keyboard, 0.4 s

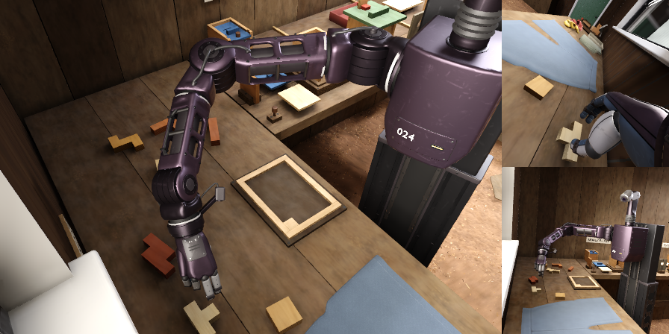R -91 679 360, 0 100 1, 37 0 -93, 35, tips 13 16 104, 20 63 105, 5 64 105, -8 34 55, -18 33 50. Base. Camera 795, -1 72 70, 100 1 0

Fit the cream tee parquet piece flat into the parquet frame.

> d3 f42 s16 q12 z6 thumb 0 -4 0 index 0 2 0 middle 0 2 0
